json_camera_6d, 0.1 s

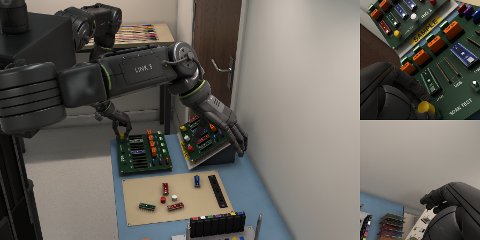R 80 49 893, -3 84 54, 97 16 -19, 81, tips 13 -10 103, 18 89 104, 3 90 105, -11 90 102, -24 88 86. L -230 58 1688, -3 84 53, -97 11 -23, 11, tips 13 -26 105, 20 -50 106, 6 -50 106, -8 -35 50, -18 -34 45. Base. Camera 1020, 3 -84 -54
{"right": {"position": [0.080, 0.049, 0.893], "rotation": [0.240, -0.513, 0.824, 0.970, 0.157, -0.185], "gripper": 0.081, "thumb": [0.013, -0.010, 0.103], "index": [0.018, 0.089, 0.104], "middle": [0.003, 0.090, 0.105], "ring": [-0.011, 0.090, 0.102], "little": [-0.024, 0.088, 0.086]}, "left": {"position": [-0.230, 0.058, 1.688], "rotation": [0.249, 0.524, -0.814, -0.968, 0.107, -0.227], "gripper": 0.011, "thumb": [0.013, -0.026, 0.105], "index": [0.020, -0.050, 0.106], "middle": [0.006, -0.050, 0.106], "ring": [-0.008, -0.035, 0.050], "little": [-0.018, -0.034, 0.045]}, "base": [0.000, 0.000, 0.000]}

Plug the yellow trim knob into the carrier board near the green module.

{"right": {"position": [0.080, 0.049, 0.893], "rotation": [0.240, -0.515, 0.823, 0.970, 0.156, -0.185], "gripper": 0.081, "thumb": [0.013, -0.010, 0.103], "index": [0.018, 0.089, 0.104], "middle": [0.003, 0.090, 0.105], "ring": [-0.011, 0.090, 0.102], "little": [-0.024, 0.088, 0.086]}, "left": {"position": [-0.231, 0.060, 1.689], "rotation": [0.249, 0.525, -0.814, -0.968, 0.107, -0.228], "gripper": 0.000, "thumb": [0.013, -0.035, 0.103], "index": [0.019, -0.045, 0.105], "middle": [0.005, -0.047, 0.105], "ring": [-0.008, -0.035, 0.050], "little": [-0.018, -0.034, 0.045]}, "base": [0.000, 0.000, 0.000]}
